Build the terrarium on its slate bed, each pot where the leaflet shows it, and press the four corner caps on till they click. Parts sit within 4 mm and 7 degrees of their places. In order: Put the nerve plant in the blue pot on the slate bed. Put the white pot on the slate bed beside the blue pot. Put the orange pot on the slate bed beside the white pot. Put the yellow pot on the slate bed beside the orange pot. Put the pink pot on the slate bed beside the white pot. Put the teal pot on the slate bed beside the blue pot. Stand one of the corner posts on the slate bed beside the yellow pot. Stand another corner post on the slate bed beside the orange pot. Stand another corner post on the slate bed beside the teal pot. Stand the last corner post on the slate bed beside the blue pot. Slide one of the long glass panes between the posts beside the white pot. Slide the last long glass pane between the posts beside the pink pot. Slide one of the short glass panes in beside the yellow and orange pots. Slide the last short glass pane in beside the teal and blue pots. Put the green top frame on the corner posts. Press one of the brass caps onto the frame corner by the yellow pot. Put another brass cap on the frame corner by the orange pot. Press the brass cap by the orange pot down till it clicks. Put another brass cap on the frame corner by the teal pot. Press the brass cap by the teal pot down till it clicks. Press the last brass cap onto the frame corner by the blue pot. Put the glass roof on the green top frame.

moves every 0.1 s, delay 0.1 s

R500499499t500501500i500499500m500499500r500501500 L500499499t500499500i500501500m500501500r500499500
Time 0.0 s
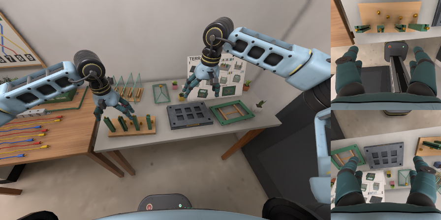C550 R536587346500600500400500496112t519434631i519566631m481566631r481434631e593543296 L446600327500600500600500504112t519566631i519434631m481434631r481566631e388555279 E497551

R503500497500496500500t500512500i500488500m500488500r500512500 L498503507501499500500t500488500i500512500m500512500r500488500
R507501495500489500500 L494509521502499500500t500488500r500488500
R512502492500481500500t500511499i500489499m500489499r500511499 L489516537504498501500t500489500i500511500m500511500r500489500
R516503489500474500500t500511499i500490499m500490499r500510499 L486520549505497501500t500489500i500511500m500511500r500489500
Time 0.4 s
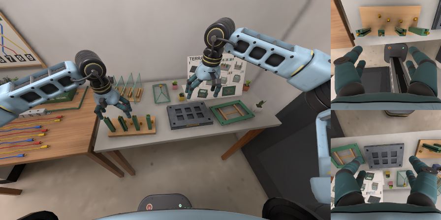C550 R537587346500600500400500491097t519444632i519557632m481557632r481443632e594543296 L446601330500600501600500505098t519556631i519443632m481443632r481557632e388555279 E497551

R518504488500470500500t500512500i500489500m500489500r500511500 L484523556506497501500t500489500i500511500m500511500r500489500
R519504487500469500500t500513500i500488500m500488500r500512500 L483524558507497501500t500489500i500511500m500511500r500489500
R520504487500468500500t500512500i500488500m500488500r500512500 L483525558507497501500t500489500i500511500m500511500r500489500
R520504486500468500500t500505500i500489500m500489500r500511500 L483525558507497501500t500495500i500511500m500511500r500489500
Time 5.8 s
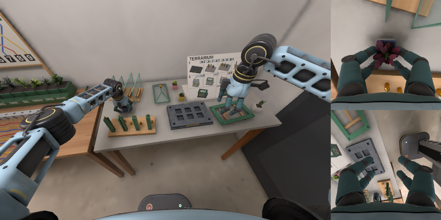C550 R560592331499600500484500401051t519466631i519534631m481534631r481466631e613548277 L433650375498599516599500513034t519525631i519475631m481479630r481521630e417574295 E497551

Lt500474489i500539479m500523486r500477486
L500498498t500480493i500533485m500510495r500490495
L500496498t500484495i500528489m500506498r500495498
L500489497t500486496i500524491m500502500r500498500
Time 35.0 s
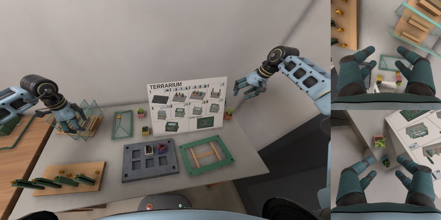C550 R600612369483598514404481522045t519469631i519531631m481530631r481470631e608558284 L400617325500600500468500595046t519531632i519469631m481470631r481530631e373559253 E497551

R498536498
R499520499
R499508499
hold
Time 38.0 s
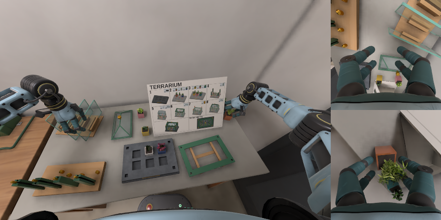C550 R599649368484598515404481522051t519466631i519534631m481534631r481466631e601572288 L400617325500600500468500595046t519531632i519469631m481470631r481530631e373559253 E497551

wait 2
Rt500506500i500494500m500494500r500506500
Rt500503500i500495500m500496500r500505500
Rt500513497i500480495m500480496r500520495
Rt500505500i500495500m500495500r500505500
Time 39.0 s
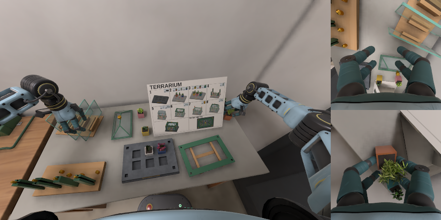C550 R599649369484598515404481522035t519475631i519526631m481521630r481479630e601572288 L400617325500600500468500595046t519531632i519469631m481470631r481530631e373559253 E497551

Rt500523490i500463481m500476486r500524486
R500498499t500518493i500469486m500491495r500509495
R500494499t500515495i500474490m500495498r500505498
R500483499t500513497i500477492m500498500r500502500
R500471498t500512497i500478493m500499500r500501500
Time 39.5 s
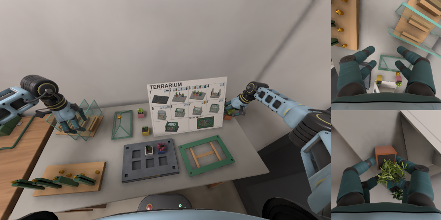C550 R599649369484598515404481522032t519475630i519524630m481506624r481495625e601571288 L400617325500600500468500595046t519531632i519469631m481470631r481530631e373559253 E497551

R500455498t500511497i500480493m500499500r500501500
R500443498i500481494m500501500r500500499
R500435499t500510497i500482494r500499500
R499433498i500483495m500501501
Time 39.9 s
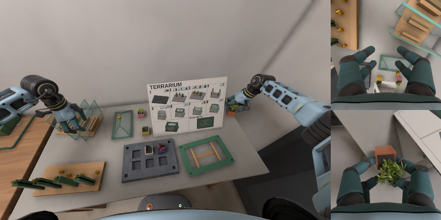C550 R599636368484598515404481522033t519475630i519524630m481507626r481493626e606566285 L400617325500600500468500595046t519531632i519469631m481470631r481530631e373559253 E497551

R496432497499499500500
R490434495499497500500t500511497i500482494m500499500r500501500
R479440490499492499500
R467449484499487498500
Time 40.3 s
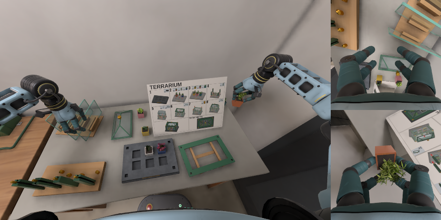C550 R598613368484598515404482521033t519474630i519524630m481508627r481493626e609558283 L400617325500600500468500595046t519531632i519469631m481470631r481530631e373559253 E497551

R454464478499482497500
R446479474499478497500
R440492472499476497500
R439499471498475498500e497498504
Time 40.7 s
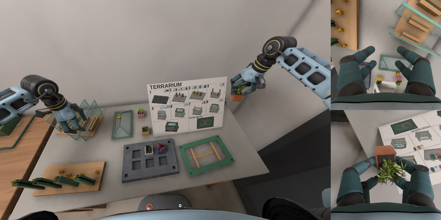C550 R584599362486598512401485503033t519474630i519524630m481508626r481493626e611554281 L400617325500600500468500595046t519531632i519469631m481470631r481530631e373559253 E497551

R438503471498475498500
R438504471498475498500
R438505470498475498500
R439505470498476499500
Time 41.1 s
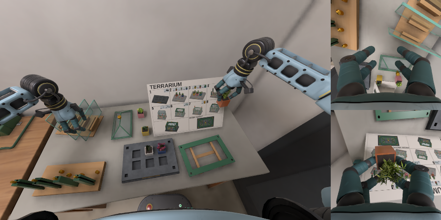C550 R563599352487599506404489474033t519474630i519524630m481508626r481493626e609553283 L400617325500600500468500595046t519531632i519469631m481470631r481530631e373559253 E497551

R439505470498476499500
R439505471498475500500
R438504471498475500500
R439504471498475500500
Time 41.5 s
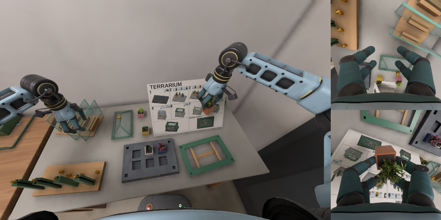C550 R542601342488599501415490448033t519474630i519524630m481508626r481493626e604554289 L400617325500600500468500595046t519531632i519469631m481470631r481530631e374559253 E497551

R439504471499476500500
R440505471499476501500e464501523
R440505471498476501500
R441504471498476501500
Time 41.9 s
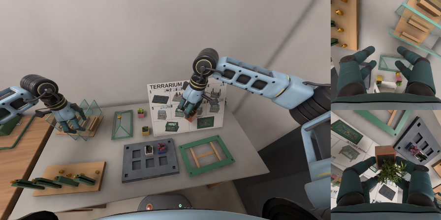C550 R520603332489599496434489426033t519474630i519524630m481508626r481493626e593555297 L400617325500600500468500595046t519531632i519469631m481470631r481530631e374559253 E497551

R440504471498476502500
R440504471498476502500
R440505471498476503500
R441505471498476503500
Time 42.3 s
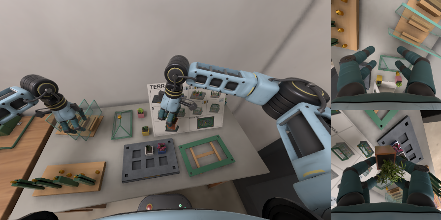C550 R499605323491599490458487410033t519474630i519524630m481508626r481493626e577556304 L400617325500600500468500595046t519531632i519469631m481470631r481530631e374559253 E497551

R441505471498476503500
R441506471498476503500
R443513472498477504500
R446523473498478504500
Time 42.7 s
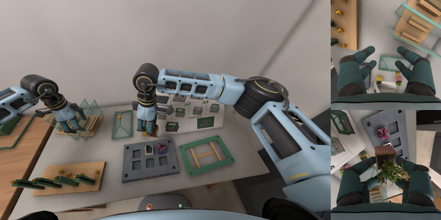C550 R478607313492598484486483402033t519474630i519524630m481508626r481493626e558558307 L400617325500600500468500595046t519531632i519469631m481470631r481530631e374559253 E497551

R455536477499482504500
R465547482499486503500
R478556489500491503500
R488559494500495502500
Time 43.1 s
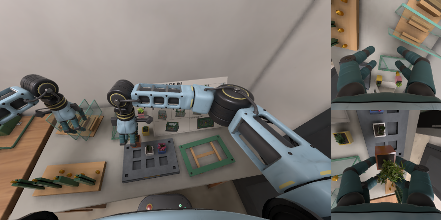C550 R463615305493598480508481402033t519474630i519524630m481508626r481493626e541563304 L400617325500600500468500595046t519531632i519469631m481470631r481530631e374559253 E497551

R496552497
R500540499
R502524500
R502511500
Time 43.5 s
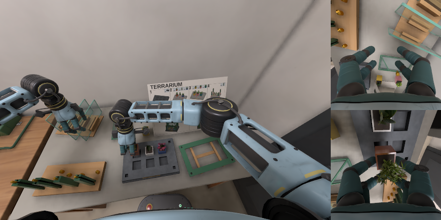C550 R458636303493598479515480403033t519474630i519524630m481508626r481493626e537571301 L400617325500600500468500595046t519531632i519469631m481470631r481530631e374559253 E497551

R502503500
hold
R501500499
R501500499
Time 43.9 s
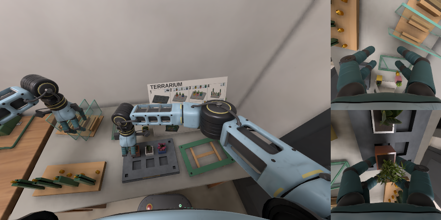C550 R458639303492598479515481403033t519474630i519524630m481508626r481493626e537573301 L400617325500600500468500595046t519531632i519469631m481470631r481530631e374559253 E497551

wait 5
R503499499
hold
hold
hold
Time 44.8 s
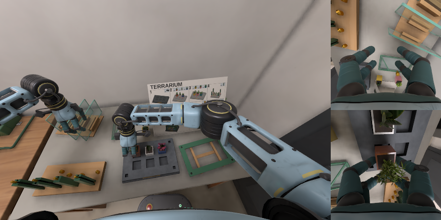C550 R458639303492598480515481403033t519474630i519524630m481508626r481493626e537573301 L400617325500600500468500595046t519531632i519469631m481470631r481530631e374559253 E497551

hold
hold
R501500499
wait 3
R500504498503500499500
R500509498505500499500
